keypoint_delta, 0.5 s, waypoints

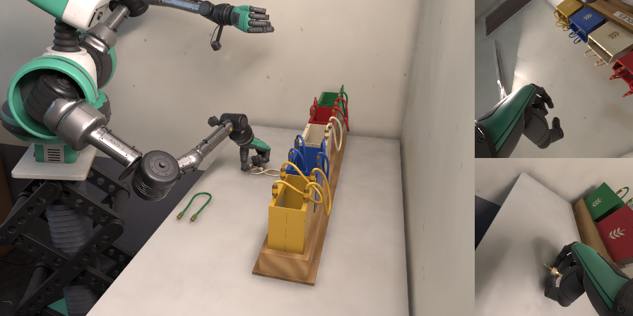R 44 643 1296, 0 100 -1, 65 1 76, 10, tips 17 29 106, 18 65 108, 7 43 74, -10 40 66, -21 39 60. L 111 213 1381, 99 12 5, -5 1 100, 10, tips 18 -29 107, 18 -65 107, 7 -43 74, -10 -40 66, -22 -39 59. Base. Camera 641, 0 42 91, 100 1 0

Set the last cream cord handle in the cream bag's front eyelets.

R500507499502500504496500497t500501500i500500500m500500499r500500499l500500500 L500500500500500496500500505t500500500m500500500r500500500l501500499 B500500500
